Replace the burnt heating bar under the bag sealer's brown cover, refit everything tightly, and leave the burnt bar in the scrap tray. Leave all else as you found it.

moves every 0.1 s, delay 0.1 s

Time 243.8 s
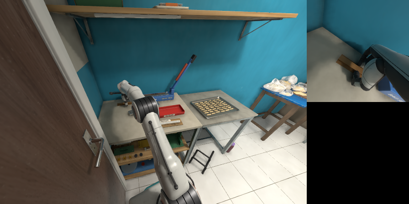C536 R431652459501600501480499598013t525542655i525588656m509564589r487561580l468559572e487568336

R508462501i500502500m500498507r499498505l502498505
R517458503t500501500m500499508l500499505
R531465506m500499508r500497509l501498505
R544475510m500500508r500499505l502497505
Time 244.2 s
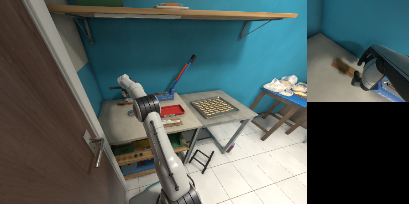C536 R434639459501600501480499598013t525542655i525589656m509563595r486560584l469558576e490564334

R551485512m500499507r500501505l502497505
R553489512m500499506r500500503l501498504
R554490512m500500503r500500503
R553490512m500500502l500500502
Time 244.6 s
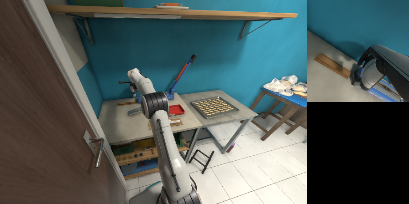C536 R454631464501600501480499598012t525543655i525590656m509562603r486559590l470555582e499560334

R553491513r500499502l500501502
R552491512
R553490512r500499502
R551491511
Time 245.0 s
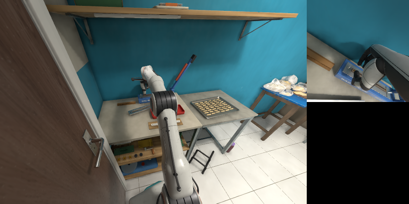C536 R477627469500600501480499598012t525543655i525590656m509562605r486558593l470555584e508560336

R546494510500500500500
R537496508
R523503505
R510509502
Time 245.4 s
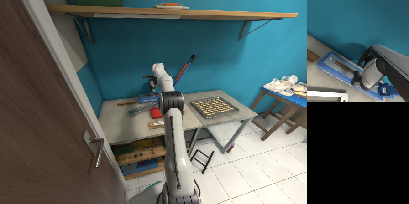C536 R497624474500600500480500598012t525543655i525590656m509562605r486557594l470555585e515562339

R502507500
hold
hold
hold
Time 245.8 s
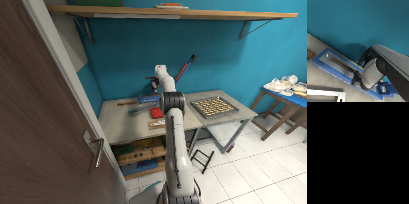C536 R500627475500600500480500598012t525543655i525590656m509562605r486557594l470555585e516563340

hold
hold
R500498498
hold
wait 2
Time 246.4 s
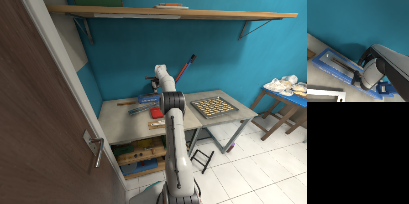C536 R500627474500600501480500598012t525543655i525590656m509562605r486557594l470555585e516562339

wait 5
R500500499
R500502499
R500504499
R500505499
R500504500
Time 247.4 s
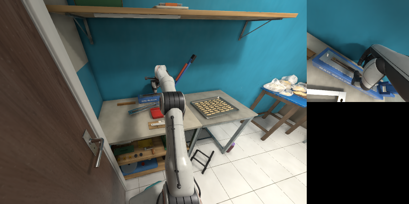C536 R499628474500600500480500598012t525543655i525590656m509562605r486557594l470555585e516562339

R500503500
R500503499
R500504499499500500500
R500504499
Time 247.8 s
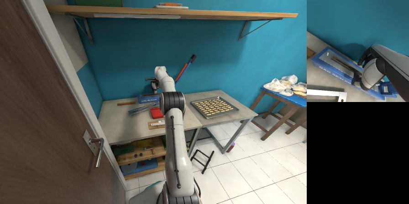C536 R499630475500600500480500598012t525543655i525590656m509562605r486557594l470555585e516563340

R500505499
R500505499
R500504499
R500504499
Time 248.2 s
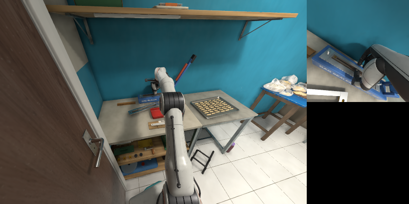C536 R499633475500600499480501598012t525543655i525590656m509562605r486557594l470555585e516564340

R500504499
R500505499
R500504499
R500504499
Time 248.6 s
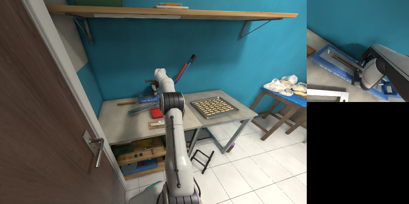C536 R499635475500600499480501598012t525543655i525590656m509562605r486557594l470555585e516564340

R501504499
R501504499
R500499499i499501501
hold
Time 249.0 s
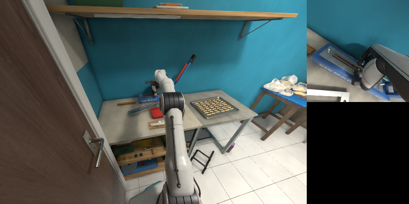C536 R499637475500600500480500598012t525543655i525590656m509562605r486557594l470555585e516564340

hold
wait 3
Rt499503500i500498501
Rt499505500i500496501
Rt500505500i501495500
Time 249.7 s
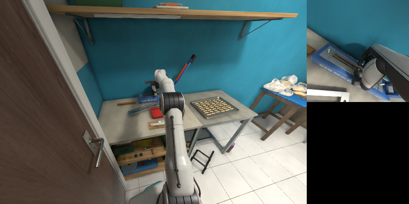C536 R499636475500600500480500598010t524544655i525589656m509562605r486557594l470555585e516564340

Ri500495500
Rt500498500i500495500
R500499499i500495500
Ri501495500
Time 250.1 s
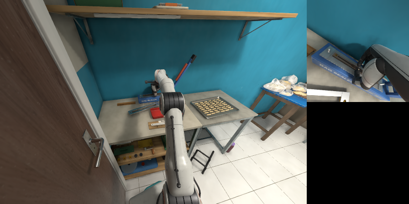C536 R499636475500600500480500598006t524546655i525583657m509562605r486557594l470555585e516564340

Ri500495500
Ri500495500
Rt500502500i499500500
Rt501507498i501497498m500500499r500500498l500500499
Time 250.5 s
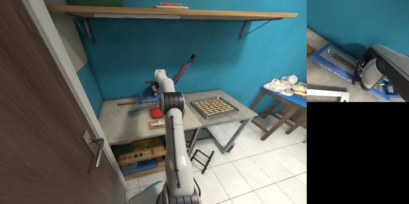C536 R499636475500600500480501598005t524544655i526579657m509562605r486557594l470555585e516564340

R501500499t501512496i501493496m500500495r500500496l501500496
R500500499t501514494i502489493r500500496l501501496
Ri502489494m500500495r500500496l501501496
R500500499t501513495i502488494m500500496r500500496l501501496
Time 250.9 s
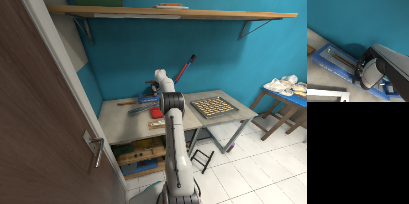C536 R499637475500600499480501598002t524547654i526579656m509562601r486557590l470556581e516564340

Rm500500496r500500496
Rm500500496r500501496l500501497
Rm500500496r500501496l500501497
Rm500500496r500501496l500501497
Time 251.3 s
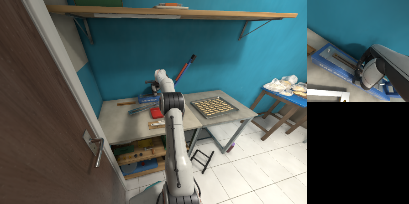C536 R499636475500600500480500598002t524547655i526579656m510562596r486558585l470557577e516564340

Rm500500496r499501496l500501497
Rm500501496l500501497
hold
Rm500502498r500502498l500501499
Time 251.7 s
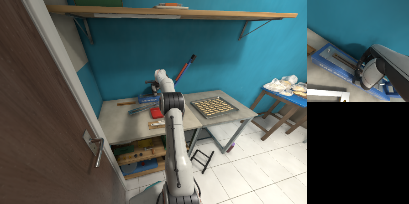C536 R499636475500600500480500598002t524547655i526579656m510563590r486558581l469559573e516564340

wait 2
R500496499
R500491499
R501480498
R503473494
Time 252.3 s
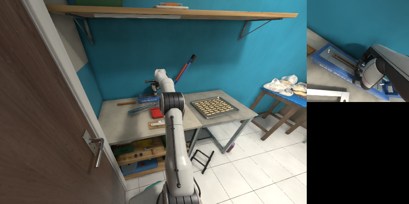C536 R499635475500600499480501598003t524547655i526579657m510564589r486560580l469559572e516564340

R511480480
R520494465500499500500
R526505456
R527511454500499501500
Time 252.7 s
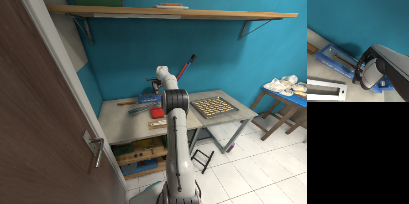C536 R504628467500600500480500598003t524547655i526579657m510564589r486560580l469559572e518555332

R527515453
R527515453499499500500
R527515454499498499500
R526515455
